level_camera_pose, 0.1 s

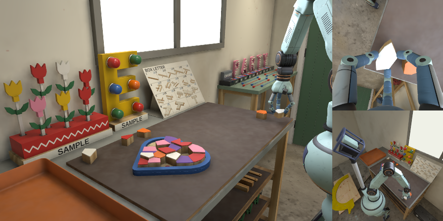R 559 404 1234, -1 100 0, -71 -1 71, 44, tips 0 -31 147, 26 15 147, -26 15 147. Base. Camera 481, 0 31 95, 100 2 0
R640601559499600500429499571044t500500500i500500500m500500500 B500500500

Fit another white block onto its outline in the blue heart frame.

R630593554499600500414499551030t500506498i493496498m507496498
